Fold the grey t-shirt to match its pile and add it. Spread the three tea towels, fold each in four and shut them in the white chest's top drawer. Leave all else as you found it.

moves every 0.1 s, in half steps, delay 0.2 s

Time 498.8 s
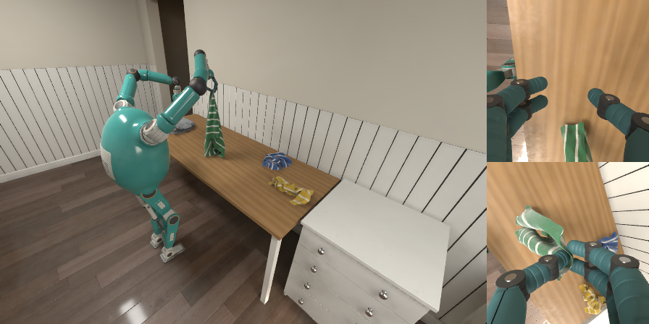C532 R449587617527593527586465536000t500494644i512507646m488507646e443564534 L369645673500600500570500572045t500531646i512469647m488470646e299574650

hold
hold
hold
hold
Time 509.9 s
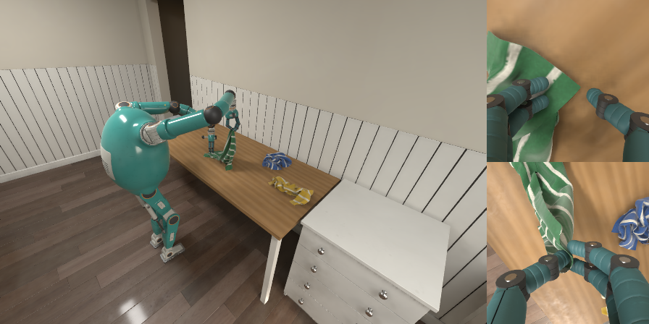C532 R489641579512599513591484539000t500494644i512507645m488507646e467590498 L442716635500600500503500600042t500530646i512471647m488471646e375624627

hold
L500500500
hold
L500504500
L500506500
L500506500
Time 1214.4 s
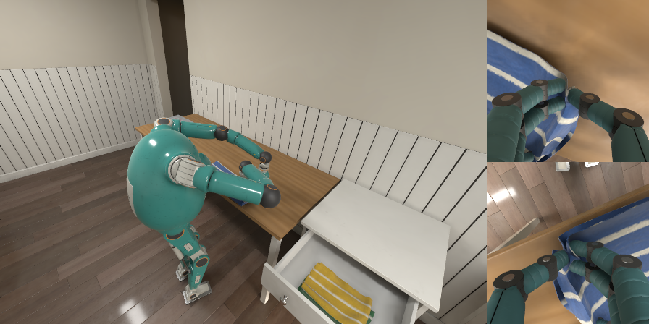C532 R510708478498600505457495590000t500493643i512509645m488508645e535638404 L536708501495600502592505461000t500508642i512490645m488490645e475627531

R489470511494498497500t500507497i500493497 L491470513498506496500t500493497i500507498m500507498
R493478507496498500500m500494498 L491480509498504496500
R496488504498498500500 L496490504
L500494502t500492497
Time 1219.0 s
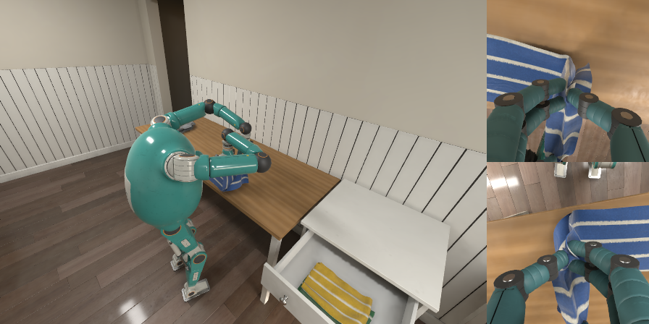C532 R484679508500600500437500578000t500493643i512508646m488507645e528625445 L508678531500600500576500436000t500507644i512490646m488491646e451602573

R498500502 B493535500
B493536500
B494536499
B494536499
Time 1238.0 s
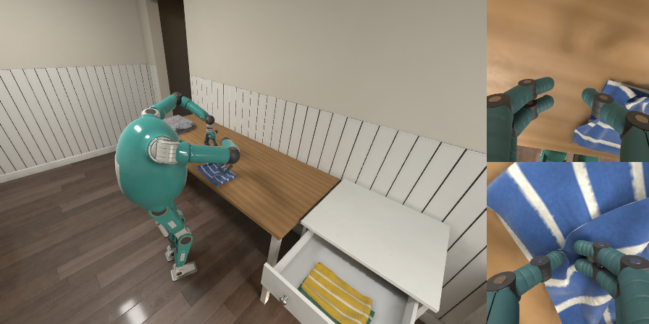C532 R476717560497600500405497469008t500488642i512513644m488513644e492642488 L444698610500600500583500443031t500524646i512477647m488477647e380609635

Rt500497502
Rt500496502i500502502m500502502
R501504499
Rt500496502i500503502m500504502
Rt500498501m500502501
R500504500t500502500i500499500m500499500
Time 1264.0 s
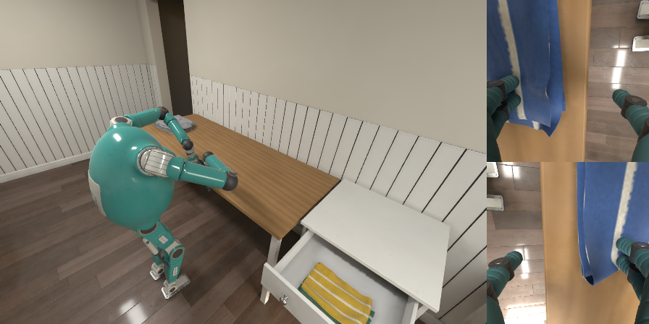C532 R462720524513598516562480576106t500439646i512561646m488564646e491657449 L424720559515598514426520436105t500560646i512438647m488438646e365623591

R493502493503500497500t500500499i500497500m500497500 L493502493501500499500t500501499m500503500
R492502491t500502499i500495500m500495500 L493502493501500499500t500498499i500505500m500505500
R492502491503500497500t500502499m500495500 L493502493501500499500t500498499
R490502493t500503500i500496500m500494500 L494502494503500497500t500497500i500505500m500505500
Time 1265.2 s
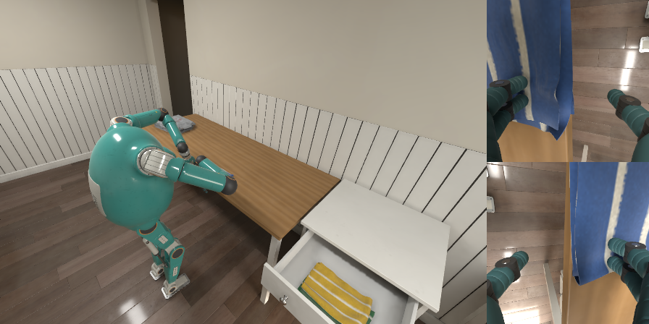C532 R456720519518595524560470574088t500447646i512551646m488552647e491661444 L419721554522596519427529437088t500553646i512449646m488448646e364626591

R492502494503500497500t500503500 L493502493t500497500m500504501
R493500493503500497500t500503500i500495500m500495500 L493502493501500499500t500497500i500505500m500505501
R492500491t500503500 L493502493501500499500t500497500i500504500
R493502493501500499500t500503500 L493502493501500499500t500497500m500504500
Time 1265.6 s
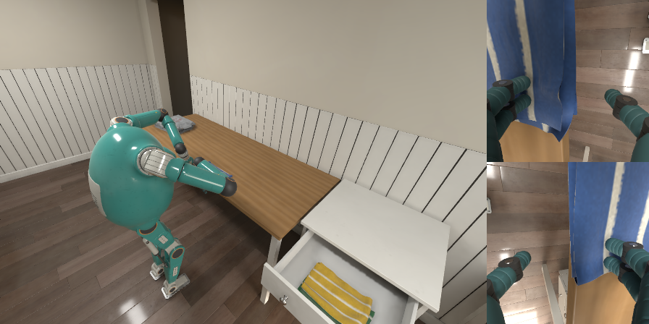C532 R455721518521594526560467573082t500450646i512548646m488549646e490662444 L418721553523595520428531438082t500550645i512451647m488450646e363627591

R496502496t500499500i500499500m500499500 Lt500501500i500501500m500502500
Rt500503500i500495500m500496500 Lt500496500i500505500m500505500
R500500500t500502500i500499500m500499500 Lt500501500i500501500m500501500
Rt500504500i500496500m500496500 Lt500495500i500506500m500506500
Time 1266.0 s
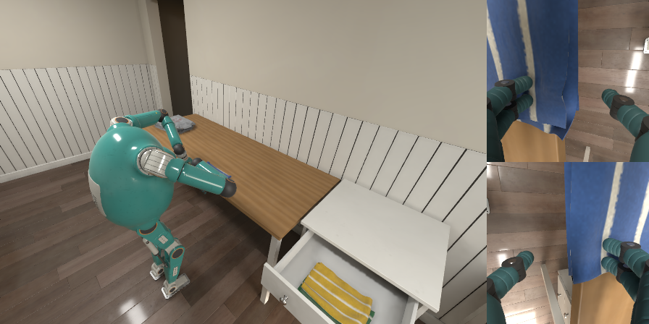C532 R454721516522594527559465573075t500453646i512545646m488545646e490662443 L417721552525595521428533438076t500547646i512454646m488453646e363628591

Rt500499500i500499500m500499500 Lt500501500i500501500m500501500
Rt500504500i500495500m500495500 Lt500496500i500505500m500505500
Rt500499500i500500501m500500501 Lt500501500i500501500m500502500
hold
Lm500503500
hold
Rm500500499
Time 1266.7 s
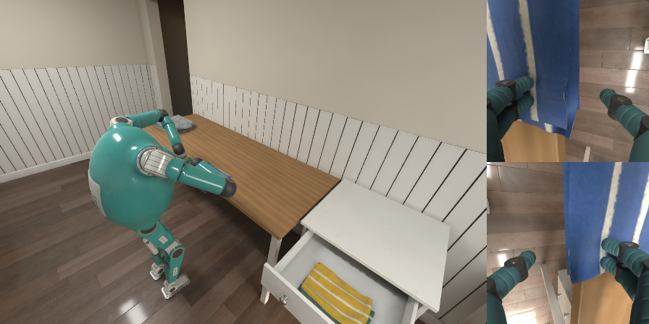C532 R454720516522594527559465573074t500454646i512545647m488545647e490662443 L417721552525595522428533438075t500546646i512454646m488453646e363628591

R500502500500500500500t500501500i500499500 Lt500499500i500502500
R501502501t500503500i500498500m500499500 L501502501t500497500i500503500
Rt500501500i500500499m500499500 L503502503500498500500t500499500i500501500m500502500
R503502503501500499500t500501500i500499500m500498500 L506502503501498499500t500499500i500502500
R504502504503500497500t500507500i500495500m500494500 L504502504503500497500t500493499i500506500m500507500
R504502504504500496500t500504500m500495500 L504502504503500497500t500497500i500505500m500505500
R503502503504500496500t500504500 L504502504504500496500t500496500
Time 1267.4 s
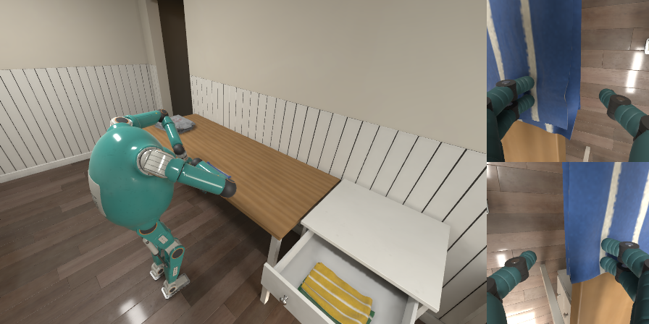C532 R454721516522593528559464572072t500456646i512545646m488544646e490663443 L418721552525594522429534438072t500544646i512455646m488454646e364628591

R503502503504500496500t500501500i500499500m500499500 L504502504504500496500t500499500i500501500m500501500
R503502503504500496500t500502500i500498500m500498500 L504502504504500496500t500498500i500502500m500502500
R503502506504500496500t500507499i500495500m500495500 L504502504504500496500t500494499i500505500m500506500
R503502506506500494500t500505500 L504502504503500494500t500496500m500505500
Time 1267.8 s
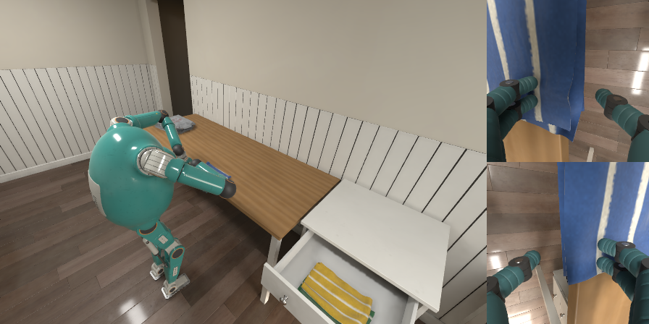C532 R455721517526591531558459571063t500460646i512541647m488541646e489663442 L419721553529592525430538439064t500539645i512459646m488458646e364630591

R503502503507500496500i500495500m500495500 L503502503504500493500i500505500m500505500
R503502503507500496500t500502500i500498500m500498500 L503502503506500494500i500501500m500501500
R503502503507500493500t500507499i500495500m500495500 L503502503506500494500t500494500i500504500m500504500
R503502503507500493500t500504500i500495500 L503502503506500494500t500496500i500505500m500505500
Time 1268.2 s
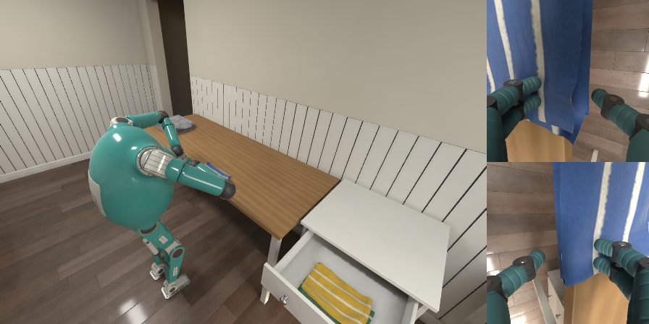C532 R455721518529589536556454569053t500466646i512536647m488536646e489664441 L420721554533590529432544441055t500535645i512464646m488462646e364631590

R503500503i500495500m500495500e501496501 L503500503
R503498503500500500500t500502500i500495500m500495500 L503498503500500500500t500498500i500505500m500504500
R504498504497500503500i500495500m500495500 L504498504497500503500t500497500m500504500
R503498503496500504500t500504500i500495500m500495500 L504498504496500504500t500496500i500504500m500505500
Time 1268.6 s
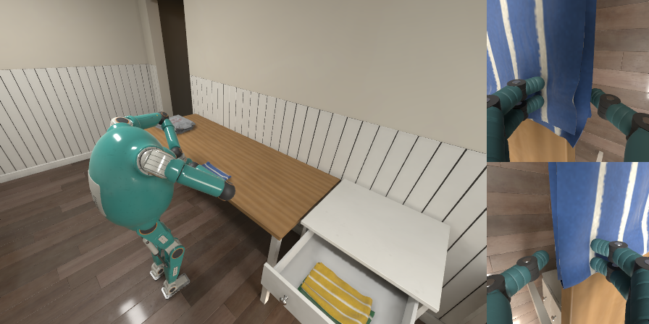C532 R456721519532586539554449567045t500470645i512532647m488532647e489664441 L420721554535588531433547442048t500532645i512467646m488466646e364632590

R503496503496500504500i500495500m500495500 L503496503496500504500i500504500
R503498503496500504500t500501500i500498500m500499500 L503496503496500504500t500496500i500504500m500504500
R504498504496500504500t500505499i500495499m500495499 L504498504494500506500i500504500m500504500
R504496504493500504500t500504500i500495500m500495500 L506498503494500506500t500496500i500504500m500504500
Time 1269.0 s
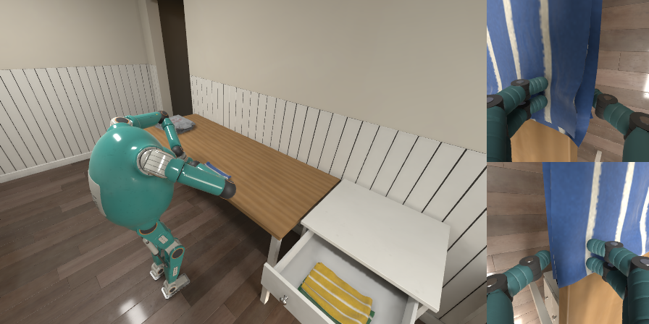C532 R457720519530588537556452568038t500473645i512528647m488528647e490663442 L421720555534590529432545441041t500528645i512471646m488470646e363630591

R504496504491500506500i500495500 L503496503494500508500i500504500m500504500
R501496504489500508500t500503500i500495500m500496500 L503496503491500511500t500496500i500504500m500504500
R503496503487500513500t500503500i500495500m500495500 L506496503488500514500i500504500m500504500
R503496503486500514500t500503499i500496499m500497499 L506496503486500514500t500497500i500504500m500504500
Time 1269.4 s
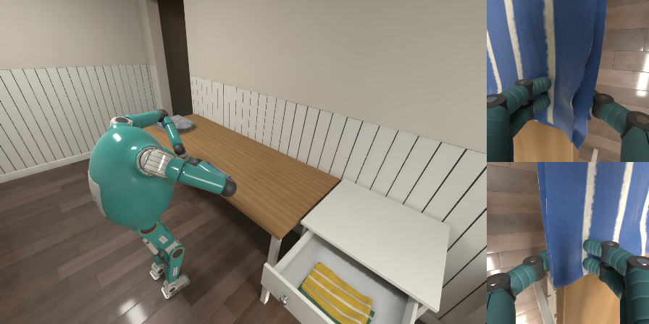C532 R457719520527591532557458571030t500477645i512524647m488524647e490661444 L421719556528593525430538440033t500524645i512475646m488473646e364627591

R504496504483500514500t500509498i500492498m500493498 L503496503484500515500i500504500m500504500
R504496504480500514500t500514495i500488496m500488496 L503496503486500517500t500497500i500504500m500504500
R504498504483500514500i500488497 L504498501487500515500i500505500m500504500e511482495
R504498504487500513500t500509497i500490498m500491498 L506498503490500513500t500497500i500505500m500504500
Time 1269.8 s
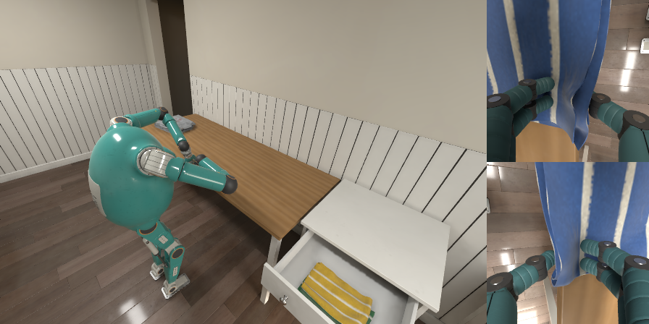C532 R458718521517596521561472575019t500484644i512520646m488519645e491658447 L422718556518597516427524436026t500520645i512478646m488476646e365623591

R503498503487500510500t500506498i500493498m500494499 L503500503490500513500t500497500i500505500m500504500
R503500503487500510500t500506498i500493498m500494499 L503500503489500511500t500496500i500505500m500504500
R503500506486500511500t500506498m500494499 L504500504487500513500m500504500
R504498507484500512500 L504500504488500514500t500497500i500505500m500504500
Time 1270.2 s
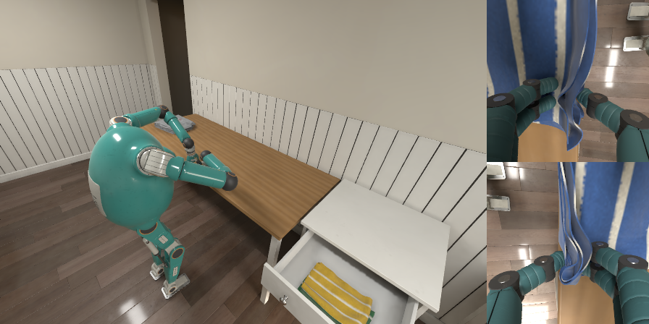C532 R458717521510599512562484577004t500491642i512513644m488512644e491657450 L423717557510599509425513435020t500518645i512482647m488479646e366620590

R504500504490500510500t500507497i500493498m500493498 L503502503493500510500t500497500i500505500m500504500
R504502501497500503500 L503502503t500496500i500505500m500504500
R504502501501500499500 L501504501501500499500t500496500i500505500m500504500
R503502503503500497500 L501504501504500496500m500504500
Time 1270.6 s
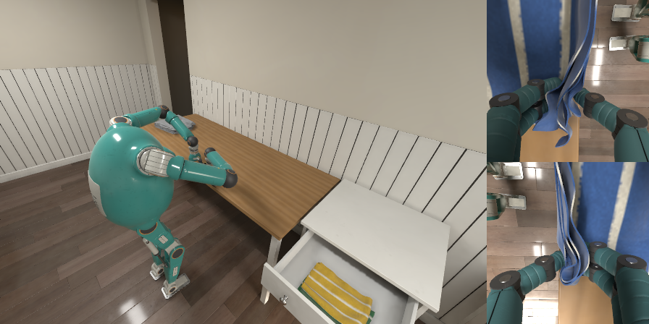C532 R459717522502600503563497578003t500491642i512511644m488511645e491656453 L424717557502600502425502434011t500514645i512487647m488484646e367620589

Lm500504500
Lm500504500
Rm500493498 Lt500495498i500505498m500503499
Lt500489495i500509496m500507497
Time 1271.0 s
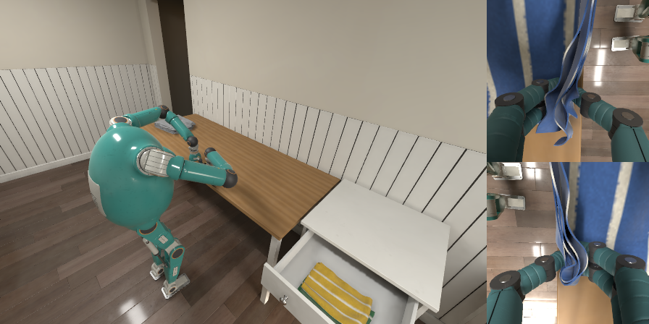C532 R459717523503600504563495578003t500491642i512510644m488511645e491656453 L424717558504600503425505434006t500511645i512490647m488487646e367620589

Rt500508497 Lt500485493i500513495m500510496
Ri500494498
hold
Ri500493498
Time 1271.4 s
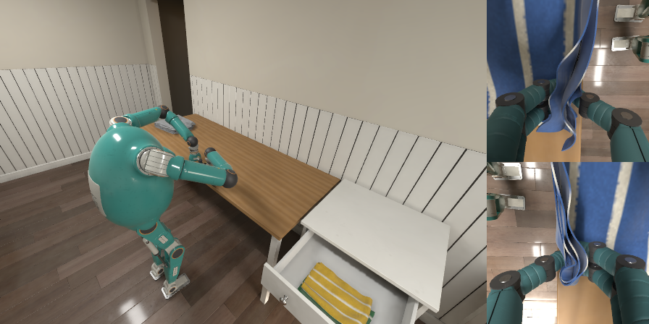C532 R459717523503600504563495578002t500491642i512510644m488511645e491656453 L424717558504600503425505434001t500509645i512491646m488490645e367620589

Rt500508497
Rm500492497
Rt500509497
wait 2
R503494500t500509496i500492497m500491497 L500492503
R504482501 L501482504
R506472503499502499500t500509496 L503470506500502500500
R506464503 L504462504499502501500
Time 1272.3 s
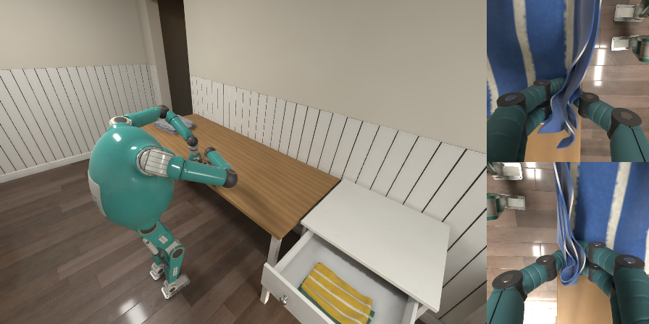C532 R459715523503600504563495578001t500492643i512510645m488510645e491655453 L424715558503600503425505434000t500509645i512492646m488491645e367619590

R506458506i500492497 L506456506t500487494
R507456507499500501500t500509496e510470510 L506456506497500503500
R510456507497500503500 L508456509
R513458510497500503500 L510454513497500503500
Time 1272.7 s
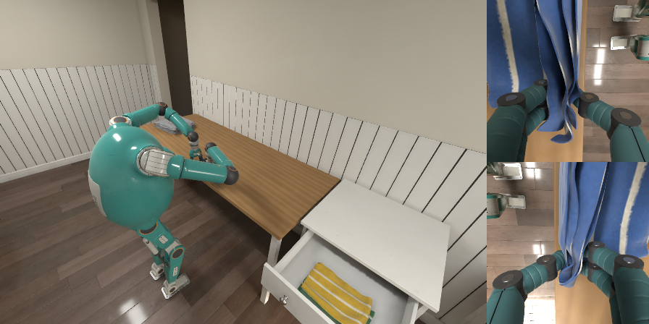C532 R461706524503600503563496577001t500493643i512510645m488510645e493650455 L425706559502600502424503435000t500508645i512492646m488491645e365614590

R511456511497500503500m500491497 L510454513497500503500e497470497
R510456510497500503500 L508456511497500503500
R511456509 L508456509
R510456507 L507454507
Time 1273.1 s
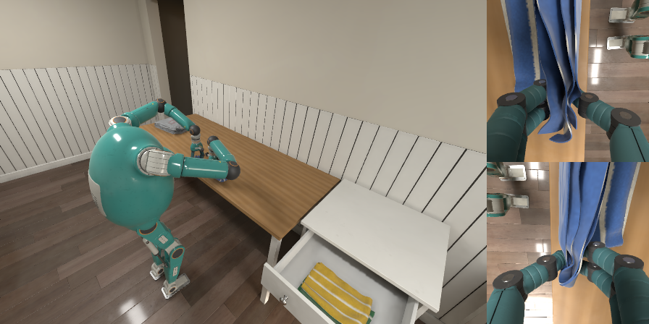C532 R463697526501600501563498577001t500493643i512510645m488510645e494646457 L427697561501600501424501435000t500508645i512492646m488491645e364610590

R510454507 L504454507
R508454506 L504454507
R504454504e504460507 L503454506
R503454503i500491497e506448506 L500454503
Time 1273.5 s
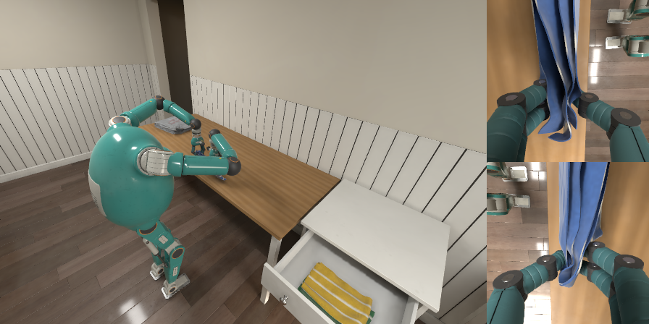C532 R465686528501600501563499577001t500492643i512510645m488510646e494639459 L429686563501600500424500435000t500508645i512492646m488491645e362604589

R501454499e506456503 L499454499
R497456494e504470501 L496456496
R493460493t500510496e504466501 L494460494
R493464493e504456499 L493464493
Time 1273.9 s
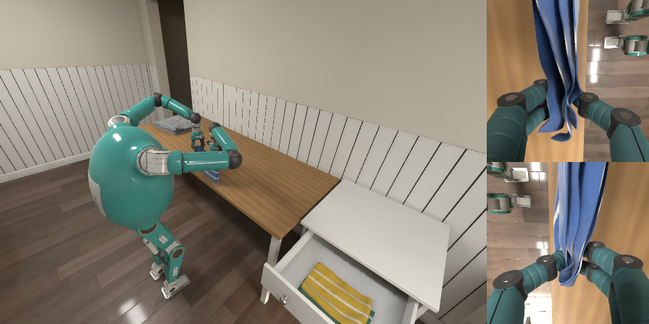C532 R465676528501600501563499577001t500492643i512510645m488510646e496630460 L429676563500600500424500435000t500508645i512492646m488491645e361598589

R493474493e503468497 L492474494
R494480494m500490496 L493480496
R497490497 L497490497
Rt500510495 L499496499
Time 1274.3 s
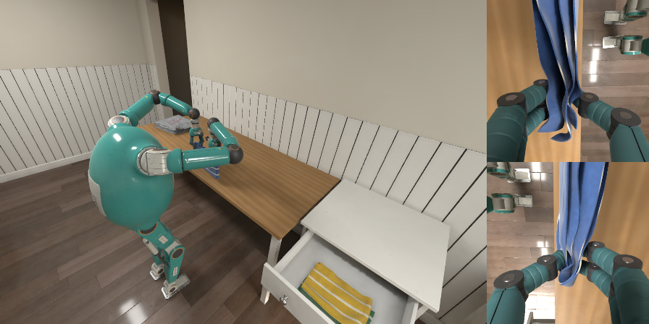C532 R463670526501600501563499577000t500492643i512510645m488510646e496624459 L427670562501600500424501435000t500508645i512492646m488491645e359595588

hold
hold
hold
hold
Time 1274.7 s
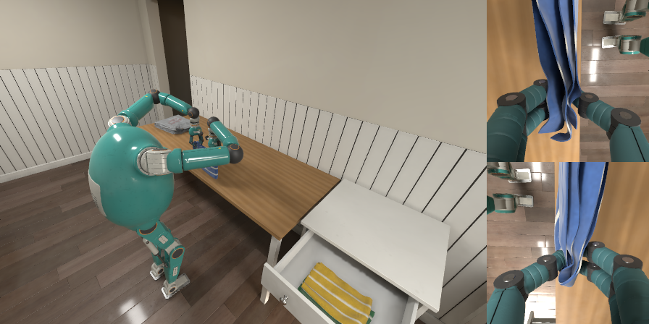C532 R463670526501600501563499577000t500493643i512510645m488510646e496623459 L427669562500600500424500435000t500508645i512492646m488491645e359595588

hold
hold
hold
hold
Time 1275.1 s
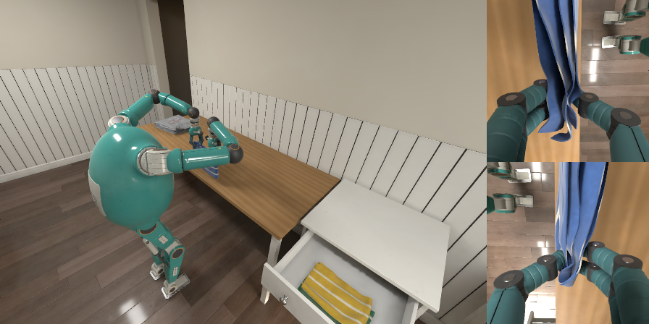C532 R463670526501600501563499577000t500493643i512510645m488510646e496623459 L427669562500600500424500435000t500508645i512492646m488491645e359595588

hold
hold
hold
R500496500499500501500 L500500500
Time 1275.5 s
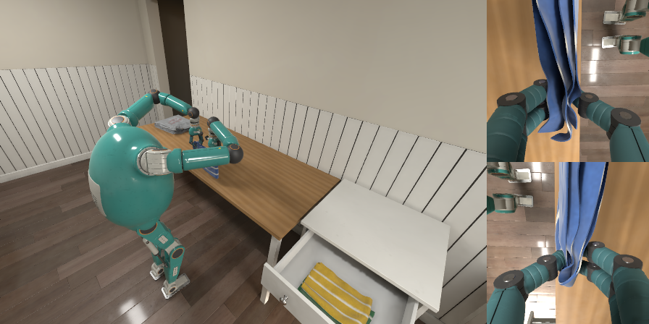C532 R463670526501600501563499577000t500493643i512510645m488510646e496623459 L427669562500600500424500435000t500508645i512492646m488491645e359595588

R499494501 L501498499
L501498499499500501500
hold
hold
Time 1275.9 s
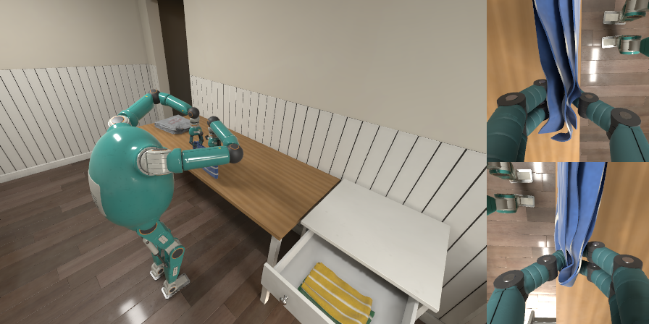C532 R463669526500600500563500577000t500493643i512510645m488510646e496623460 L427669561500600500424500435000t500508645i512492646m488491645e359595588

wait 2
B500499500
B499496500
R500500500 B498492500
B497488500
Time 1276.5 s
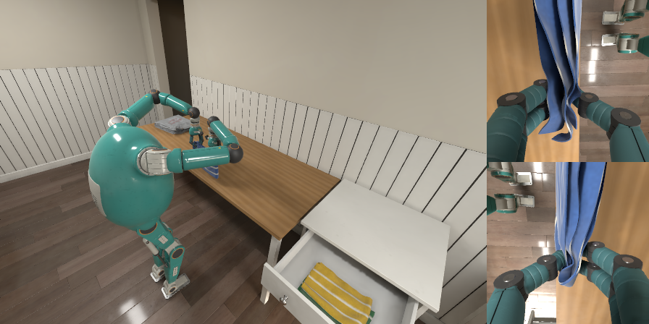C532 R463669526500600500563500577000t500493643i512510645m488510646e496623459 L428669561500600499424499435000t500508645i512492646m488491645e359595588

B496485500
B495482500
B494479500
B494476500
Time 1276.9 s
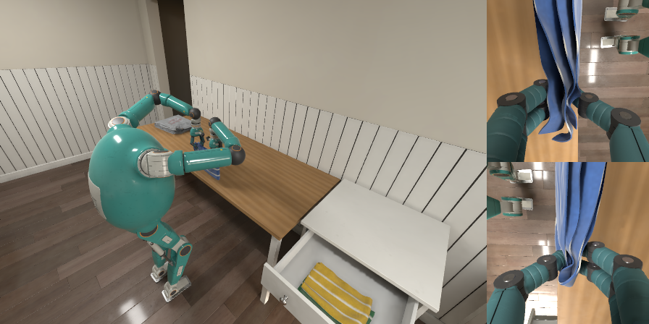C532 R467669521500600500563500577000t500493643i512510645m488510646e500623454 L431669555500600499424499435000t500508645i512492646m488491645e363595582

B493473500
B492470500
B492468500
B491467500
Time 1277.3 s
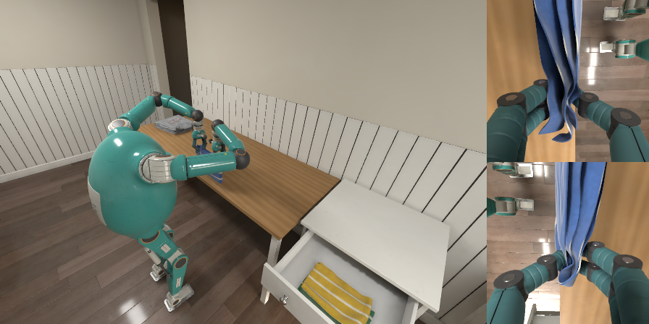C532 R472669512500600500563500577000t500493643i512510645m488510646e504623447 L436669547500600499424499435000t500508645i512492646m488491645e367595575

B491465500
B490463500
B490462500
B490461500
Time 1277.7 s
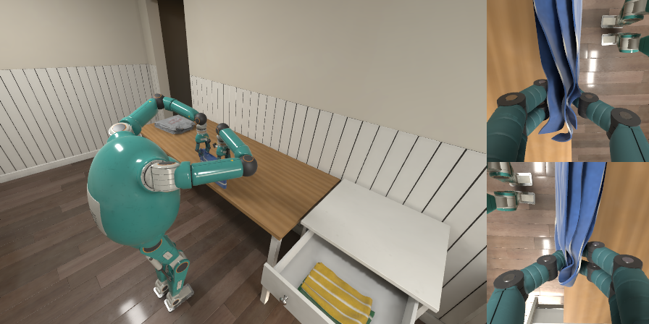C532 R481669497500600500563500577000t500493643i512510645m488510646e514623430 L445669532500600499424499435000t500508645i512492646m488491645e377595558

B490461500
B490461500
B490462501
B490462501
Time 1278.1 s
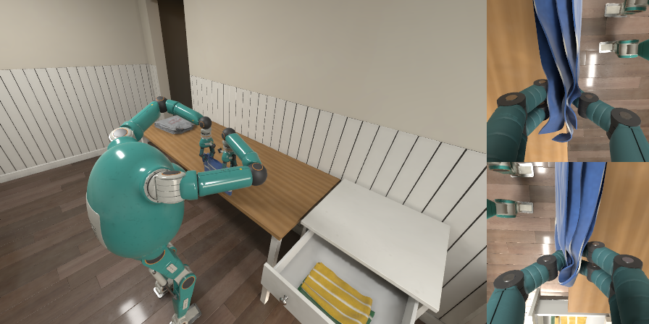C532 R490669482500600500563500577000t500493643i512510645m488510646e523623415 L455669517500600500424499435000t500508645i512492646m488491645e386595543

B490463500
B490464500
B491465500
B492467500
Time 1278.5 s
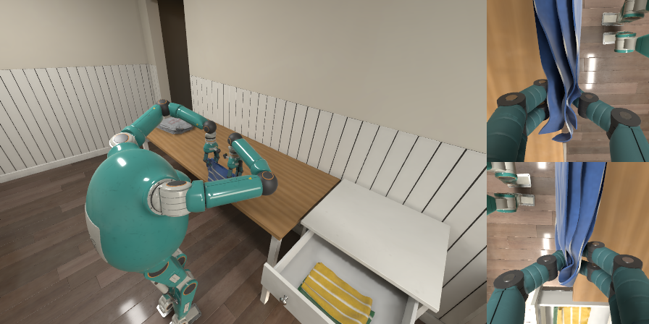C532 R499669467500600500563500578000t500493643i512510645m488510646e532623401 L463669502500600500424499434000t500508645i512492646m488491645e395595529

B492470500
B492472500
B493474500
B494477500
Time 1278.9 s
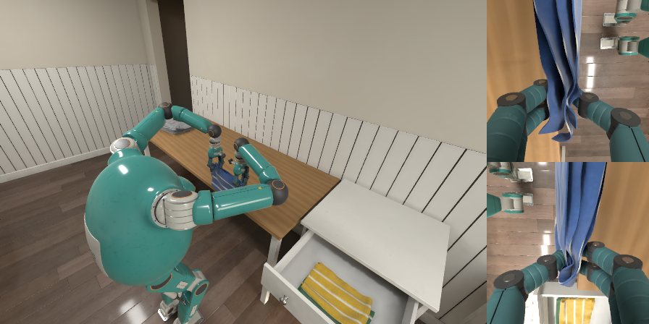C532 R506669455500600500563500578000t500493643i512510645m488510646e539623389 L470669490500600500424499434000t500508645i512492646m488491645e402595517

B495480500
B496483500
B497487500
B497490500
